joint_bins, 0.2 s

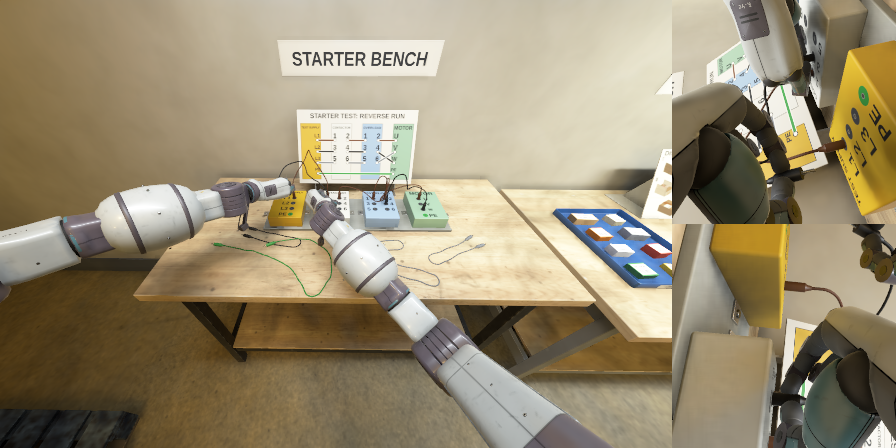R joints 54 7 -40 83 -23 -44 -15, 915 27 77, 78 -45 -44, 57 79 20, 0, tips 21 46 131, 28 71 135, 9 56 78. L joints 90 53 -88 96 1 -18 8, 895 216 155, 90 18 -39, -22 97 -7, 0, tips 26 -44 133, 30 -69 135, 9 -56 79. Torso joints 507. Base. Head 0 43. Camera 177 0 622, 73 0 -68, 0 -100 0

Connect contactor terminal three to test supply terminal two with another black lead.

128 128 128 128 128 128 128 0 128 128 128 128 128 128 128 128 128 128 128 128 128 128 128 128 0 128 128 128 128 128 128 128 128 128 128 128 128 128 128 128
